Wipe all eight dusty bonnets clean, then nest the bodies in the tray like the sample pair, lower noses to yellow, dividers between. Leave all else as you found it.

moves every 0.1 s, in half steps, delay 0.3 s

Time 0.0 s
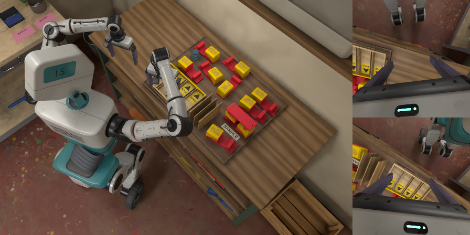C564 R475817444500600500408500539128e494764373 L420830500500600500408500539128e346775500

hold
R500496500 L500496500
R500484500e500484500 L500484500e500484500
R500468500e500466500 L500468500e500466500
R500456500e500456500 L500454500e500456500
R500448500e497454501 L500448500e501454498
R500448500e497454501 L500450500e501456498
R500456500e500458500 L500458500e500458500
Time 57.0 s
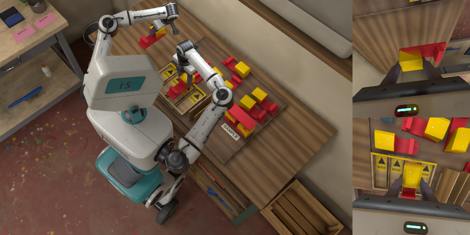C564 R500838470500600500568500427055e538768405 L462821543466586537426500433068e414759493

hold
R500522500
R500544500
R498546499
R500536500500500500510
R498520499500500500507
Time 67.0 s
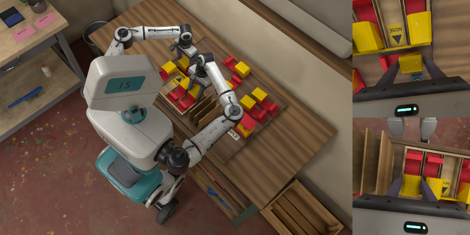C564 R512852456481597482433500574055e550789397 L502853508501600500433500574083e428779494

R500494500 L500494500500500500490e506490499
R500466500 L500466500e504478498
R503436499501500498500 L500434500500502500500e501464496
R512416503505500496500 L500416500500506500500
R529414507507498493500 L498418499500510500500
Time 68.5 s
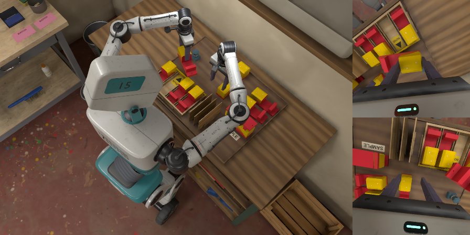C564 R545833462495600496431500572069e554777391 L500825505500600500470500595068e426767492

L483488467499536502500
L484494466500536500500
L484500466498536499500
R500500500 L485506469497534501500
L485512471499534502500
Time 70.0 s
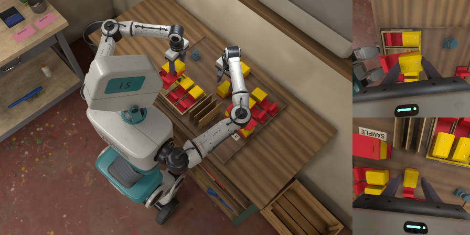C564 R552839464500600500430500571069e555780390 L491832486500600500566500575068e416770496

hold
hold
L498498499
hold
R500504500 L500502500
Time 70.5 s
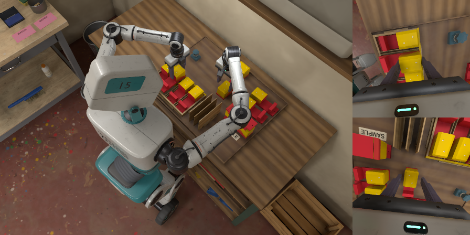C564 R553839464500600500430500571069e555780390 L491842486500600500574500567068e416775497

R500530500 L501522498
R500558500 L501542498498500499500
R500566500 L500544500
R500554500 L499534502
R500530500 L498518499
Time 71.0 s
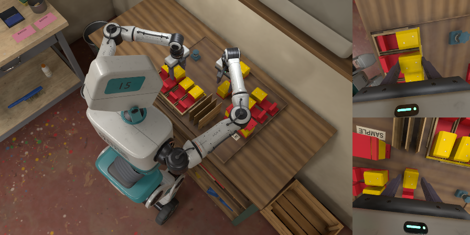C564 R552844464500600500430500571069e555781390 L491846485500600500574500567068e416776497

R501510498
hold
R500500500500500500477 L500500500500500500510
L500500500500500500508
hold
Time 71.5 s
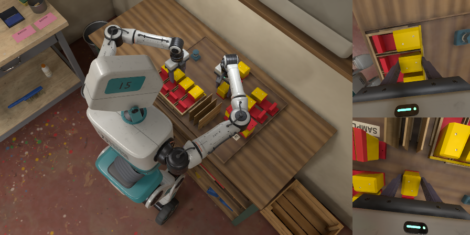C564 R552853464500600500430500571069e556787389 L491852486500600499574500567068e416780497

hold
hold
hold
R500496500500500500490 L500494500
R497476501502500504490 L500466500e501480498
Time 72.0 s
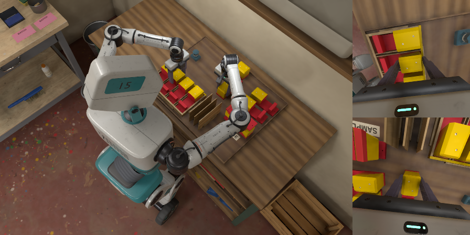C564 R552853464500600500430500571055e556787389 L491852486500600499574500567076e416780497

R493454500506502509500 L502438501499500497500e497468498
R484452499513506516500 L505438496498508489500e480476501
R474462500520508525500 L508454495491518480500e461490505
R471466500521508530500 L512464496490522475500e457506508
R469468499521508530500 L516466494489522473493e457514508
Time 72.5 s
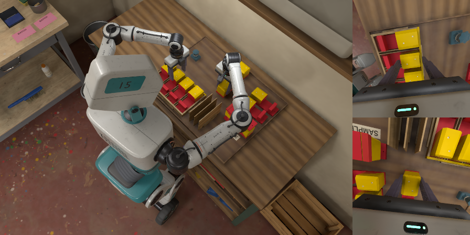C564 R551846464493600505432492573055e558785386 L491842485504600499576498565076e414775497

R467468500520508528500 L514466493489522473500e461512505
R467468500520510528500 L514466493489522473500e462510504
R468466498519510529500 L514466493489522473500
R469468496521508530500 L514464493490522472500
R469468499522508529500 L514464493490522472500
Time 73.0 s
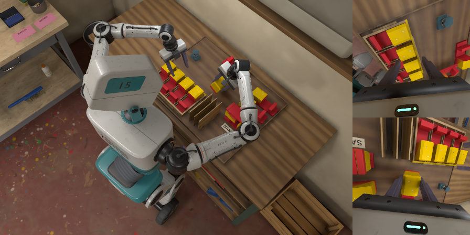C564 R543838464471593524442463573055e564788375 L495833484525596487585485551070e405777499

R469466499520508528500 L513464492489522473500
R469466499519508529500 L513464492489522473500
R471466498521508530500 L514464490489522473500
R471466498522508529500 L513464492489522473500
R471466498520508528500e502524453 L513462492489522473500
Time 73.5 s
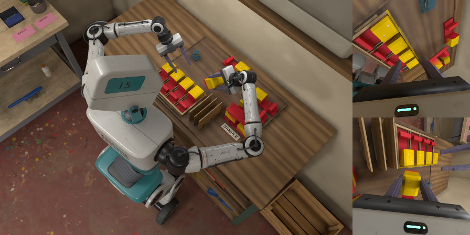C564 R535829464450575543462436567055e567795362 L498823482544585471588467534069e396781499

R469466496519508529500e501522455 L513462492489522473500
R472464496521510530500 L511464490490522472500
R472466496522510529500 L511462490490524472500e503518499
R472464496520508528500 L511462490489524473500e510516499
R473464497520508528500 L511462490489522473500e514516500
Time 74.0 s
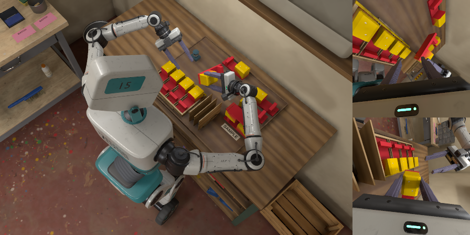C564 R526820463437549560488418555055e568802350 L502813480555568452583448521069e394787499

R474464495522508529500 L508462491489522473500
R473464494522508529500 L507462490489522473500
R476464494519508529500 L508462491489522473500
R476464494519508529500 L507462493489522473500
R476464494522508529500 L507464493489522473500
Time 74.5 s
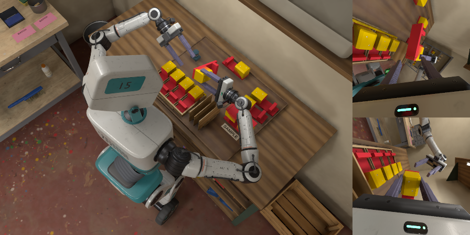C564 R519810462434519573516409538055e566810340 L504802477558548434570430510069e397792499

R476462494522508529500 L504478493494514484500
R476464494522508529500
R474464492522508529500
R478466493519508526500
R489478495511504517500
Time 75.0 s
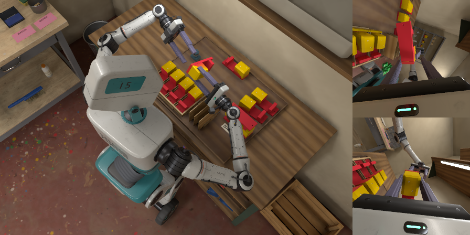C564 R513800460439487578543411518055e560823334 L506794475553531421556418506069e405797498

R497492498506500506500 L500500500
hold
hold
L516508475
L533516453500498500500
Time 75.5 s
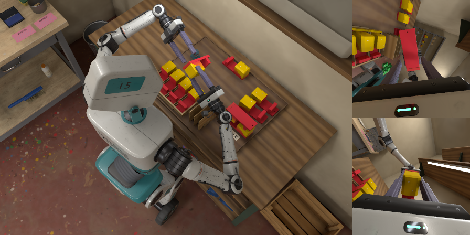C564 R509795459446469578557418506055e551836334 L506794475553531421556418506069e405797498

L537520448e511508498
L530516458
L516510475
hold
L501500498
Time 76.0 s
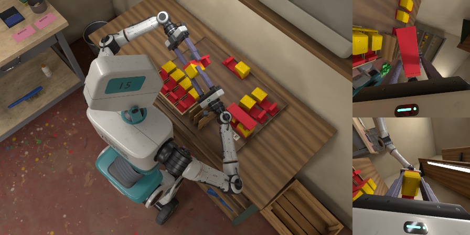C564 R509795459446469578557418506055e550836334 L513798465554531422556418506069e408799498

L500500500500500500476
hold
hold
hold
hold
hold
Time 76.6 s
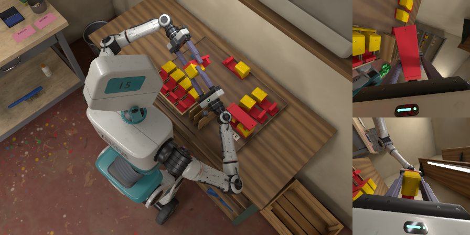C564 R509795459446469578557418506055e550836334 L514798464554531422556418506066e408799498

R500500500500500500514
hold
hold
hold
R502502497
R516512475499500497500
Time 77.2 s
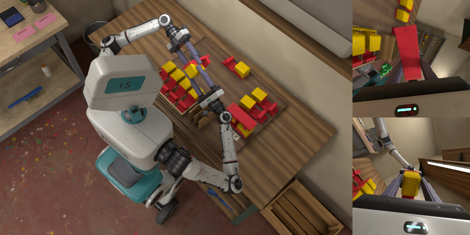C564 R509795459446469578557418506069e550836334 L514798464554531422557418506055e408799498

R533522457497500493500 L496498502
R543526466491498485500 L482492520503502502500
R548528486484496473500e543434478 L470492535509502504500
R549530498480494468500e549426494 L466508526519506508500
R549532501480494468514e540436505 L471528505528508511500
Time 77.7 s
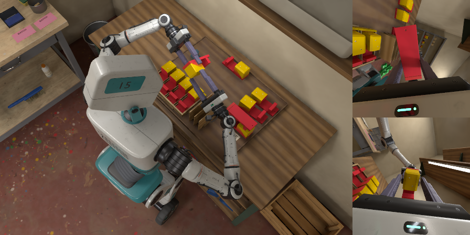C564 R514798453445472579554416508069e550835328 L513798465554532422557418506055e408799498

R551532502481496466500 L475538491533510515500
R552530505481496466500 L477540487535510516500
R553530506480496468500 L478538486533510515500e503466502
R554530504480496468500 L478538486533510515500
R553530503480496468500 L479536489533510515500
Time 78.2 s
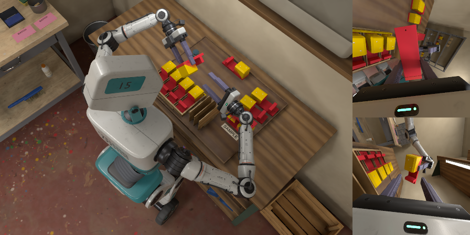C564 R528806453438504578526407525069e560818326 L505804468545554429564425484055e406793499

R552530505480496468500 L480536487533510515500
R553530506481496466500 L479536489533510515500
R554530504481496466500 L479536489533510515500
R555530503480496468500 L479536489533510515500
R557528504480496468500 L480536490533512515500
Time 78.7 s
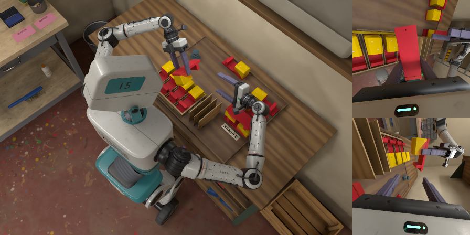C564 R542815454441536572496410542083e566809333 L499814464529580447571445456055e408785499

R556528506481496466500 L479534491533512515500
R554528504481496466500 L482534491533510515500e526474493
R557526501481496466500 L482534491533510515500e530472491
R558526502481496466500 L483534494532510514500
R560528503480496468500 L486538496528508511500
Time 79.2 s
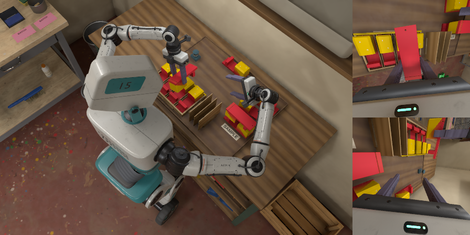C564 R558823455453565560468424557083e568802344 L494824462513596474571473435055e414779498

R559526505481496466500 L491538499525506509500
R558524502481496466500 L494524501513504506500
R559524501481498466500 L497506501503502502500
R560524503481496466500
R560522503481496466500
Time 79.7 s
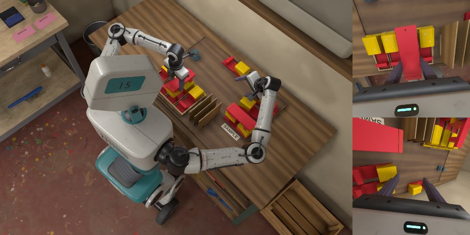C564 R575830456477587544443452567083e568793358 L490835461500600500567500426055e423775495

R561522502481496466500
R561522502481496466500
R560520503480496468500
R555518503484496470500
R535510501489498481500
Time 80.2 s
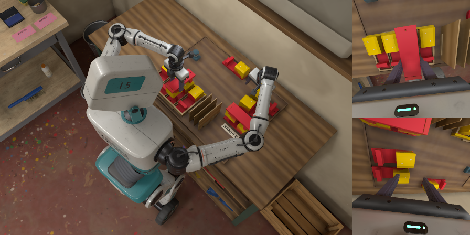C564 R590836456501596528431480570083e567789367 L490835461500600500567500426055e423775495

hold
R501500498501500498500
hold
R500502500
R499504502 L500502500
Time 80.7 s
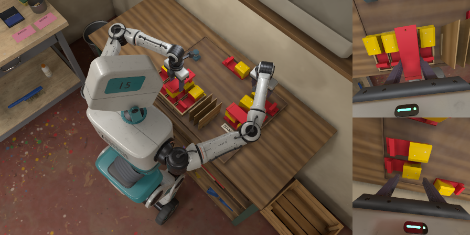C564 R600839457518597518428500569083e564786375 L490835461500600500567500426055e423775495

R499530502 L500514500
R500558500 L499526497
R500566500 L501528498
R500556500 L500522500
R500532500
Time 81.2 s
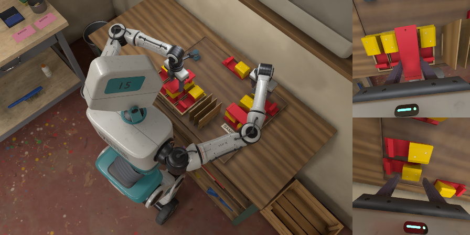C564 R600844457518597519428500569083e564788374 L490837460500600500567500426055e423776495

R500510500
L500500500
R500500500500500500476 L500500500500500500510
L500500500500500500507
hold
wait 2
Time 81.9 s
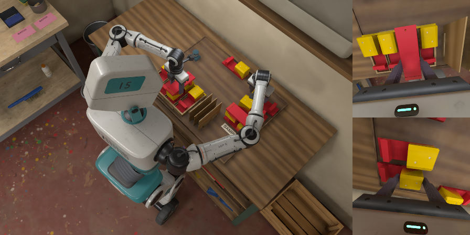C564 R600853457518597519428500569083e564793373 L490841460500600500567500426055e423778495

hold
R500500500500500500490 L500496500
L500466500
L500438500498498499500
L503440499491492496500e484476502
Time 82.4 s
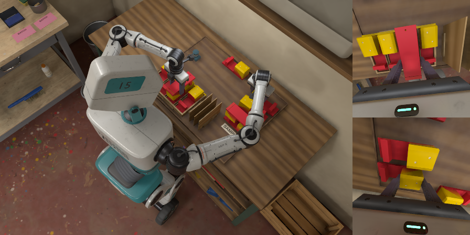C564 R600853457518597519428500569068e564793373 L490841460500600500567500426062e423778495

R500494500 L506458499480484494500e474492507
R500464500 L508468503474478492500e467504510
R499428502 L510472507472478491507
R496408502505498503500 L512474508472478489500
R492408505512496508500 L514476512472478489500
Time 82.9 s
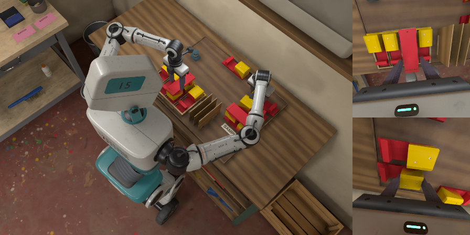C564 R600853457518597519428500569068e564793373 L491829460503600493571492430062e421774495

R484420506520494513500 L516478513473478490500
R471432512527490517500 L517478514473478490500
R459442516530488520500 L516480515473478490500
R447450518530490520500 L515480517473478490500
R440458518530490520500 L517482518473478490500
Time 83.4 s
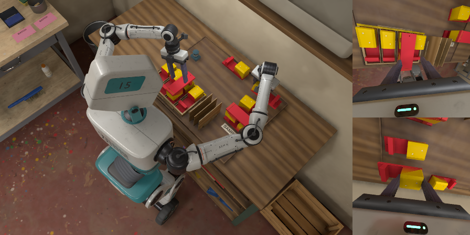C564 R598832458512595528426490567068e566785370 L494822463517594469582469452069e412778498

R437462519532488521500 L518480519473478490500
R436466518532488521500 L518480519473478490500
R433470518530490520500 L518482519473478490500
R431474517530490520500 L517482521473478490500e476514501
R431474517531488522500 L517480521473478490500
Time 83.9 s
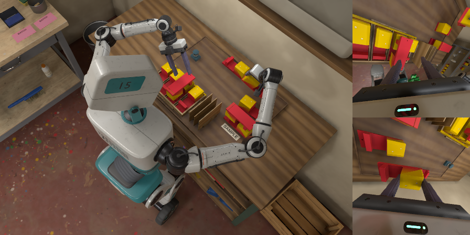C564 R583819463491584554425458551068e569789359 L499816468534581452586452480069e404784499

R431476517531488522500 L519482522473478490500
R431476517530488520500 L519482522472478489500
R431476517530488520500 L518480524472478489500
R432474516530488520500 L518480524473478490500
R431474515532490521500e491538485 L518480524473478490500
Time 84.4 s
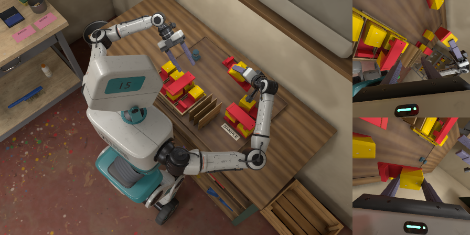C564 R565811467470561573432432528068e569798350 L504811473552563442581443511069e398790499

R431474515532490521500 L518480524472478491500
R432474513530488520500 L518480524473478490500
R432474513530488520500 L519480526473476490500
R432474513530490520500e470568516 L519480526472478489500
R433474511530488520500e447598537 L515482524473480490500
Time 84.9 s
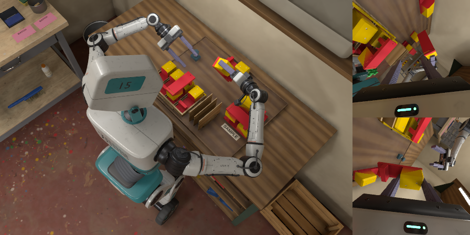C564 R546805472453530583445417499068e566809346 L509805480569542441570443542069e392796498

R439474510528488519500e418622559 L508490517484486495500
R444476509527490517500e388626577 L503496507
R463484505520496513500e401590564
R486494503e449540531
hold
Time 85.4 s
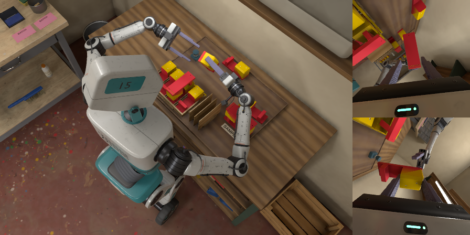C564 R528797475441498581462412470068e554832354 L513801486582523448556450566069e388801497

hold
L503500495
L523500479e515496503
L546500463e533496505
L552500457e540498505
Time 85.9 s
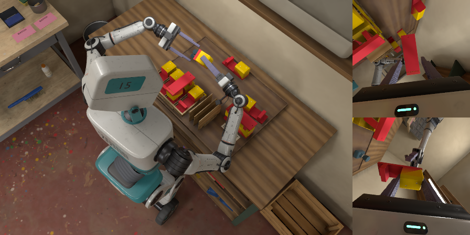C564 R523796476440487579468413462068e541844362 L513801486583523448555450567069e388801497

L544500462e534498503
L524500478e518496502
hold
hold
L499500502500500500476
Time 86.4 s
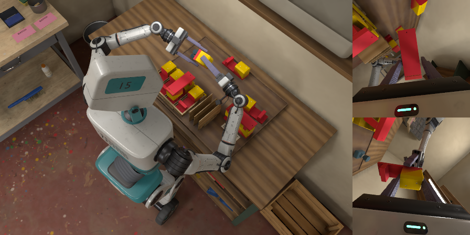C564 R523796476440487579468413462068e541844362 L523801478582523448556450566069e395801498

hold
hold
hold
hold
hold
R500500500500500500515
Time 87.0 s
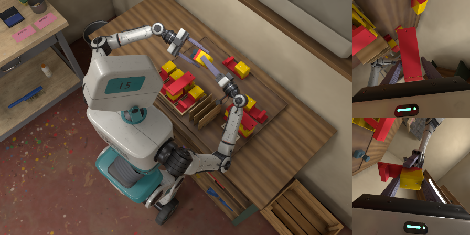C564 R523796476440487579468413462068e541844362 L524801477583523448555450567069e396800498

hold
hold
hold
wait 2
R505500496 L496498502
R525502480e500502493 L479498515503502499500
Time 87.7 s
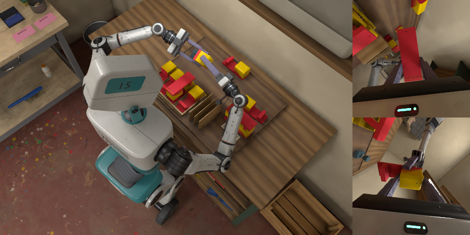C564 R523796476440487579468413462083e541844362 L524801477582523448556450566055e396800498

R544504469497502498500e504500486 L460500524507504500500
R547516483488506490500e520486484 L463506509517510504500
R544528505479512484500 L475512484526516508500
R543534518476514482500 L484514470531518511500
R542536523474516481500 L485514469532518509500
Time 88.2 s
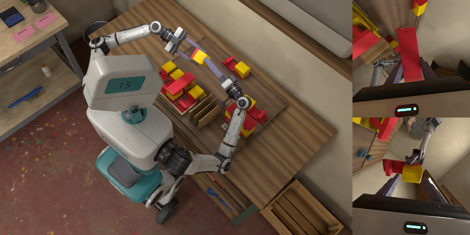C564 R528796472441488580467413463083e542844360 L520801480582524448556448564055e393800498

R541536525474516478500 L485514469531518508500
R540536526474516478500 L486514467531518508500
R539536525474516481500 L487514468529518510500
R539534525474516481500 L489514469529518510500
R541534525475516479500 L488512471532518509500
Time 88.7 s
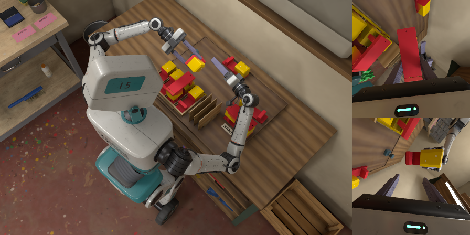C564 R540805476452516586449415487083e551835359 L514805473570545445569439539055e395794499

R540534523475516479500e511476512 L488512471532518509500e523464501
R540536523474516481500 L488512471531518508500e527462499
R539534525473516480500 L488512471531518508500
R540532523474516478500 L488512471529518510500
R539532521475516479500 L489512473529518510500
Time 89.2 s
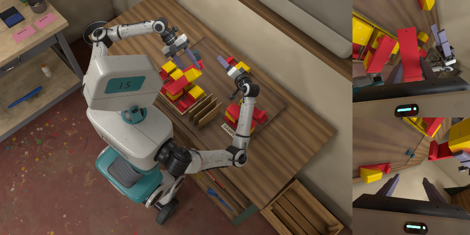C564 R551814483471544585434427515083e557825364 L511809465556567451579439507055e401785499

R539534521474516481500 L489514473531518508500
R541534522474516481500 L489514473531518508500
R541532522475516479500 L490514475531518508500
R539530521475516479500 L489516476529518510500
R539530521475516479500 L491518477529518510500
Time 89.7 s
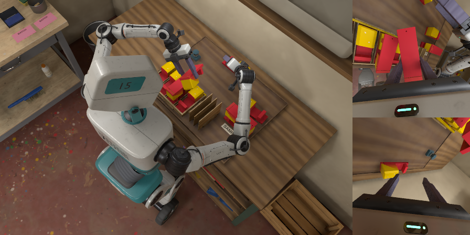C564 R562824489493567574426447541083e558815374 L508813457543583465582448477055e409777498

R540530519475516479500 L490518479532518509500
R540528519475516479500 L491520480532518509500e538464482
R540528519475516479500 L492522483531518508500
R539528521475516479500 L493524486529518510500
R536526519477516480500 L493528488529518510500
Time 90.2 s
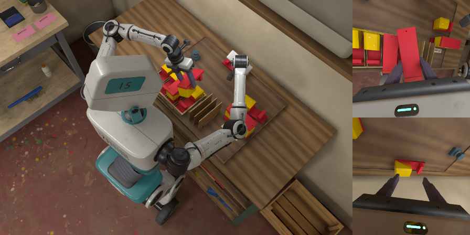C564 R573832495517582555426474562083e554804388 L505818451530594485580467450055e420769495

R522514510486510488500 L494530494531518508500
L496532499529518507500
L498544499520512506500
L500556500509506504500
L499540502
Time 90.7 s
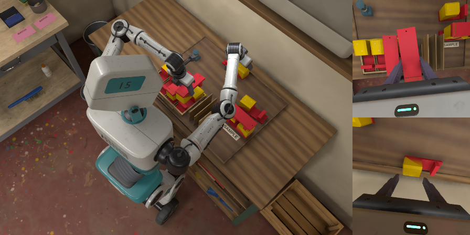C564 R582839500537587533433500574083e541793405 L503825448521597509571491430055e431762489

hold
hold
hold
hold
hold
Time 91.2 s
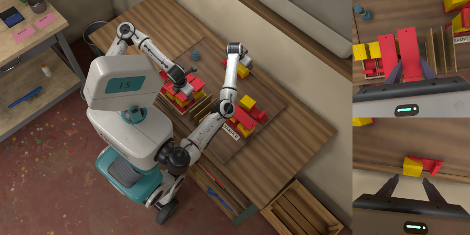C564 R582839500537587534433500574083e541793405 L503835448519597517567500426055e435765487

hold
L500498500
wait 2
R500530500 L500514500
R500558500 L500528500
R501568498 L503530499
R501554498 L501522498e503502499
R500530500 Le500498500
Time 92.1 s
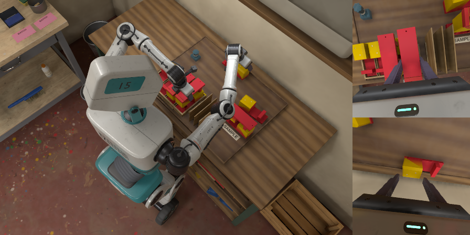C564 R582843500537587534433500574083e541795405 L503837448519597517567500426055e436766487

R500510500
L499500502
R500500500500500500476 L500500500500500500510
L500500500500500500507
hold
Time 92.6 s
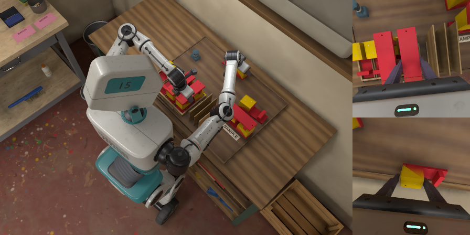C564 R582853500537587534433500574083e541800404 L503840448519597517567500426055e436767488

hold
hold
hold
R498496499500500500490 L500494500
R495474497499502504490 L500464500
R491452492501502513500 L500434500499500497500
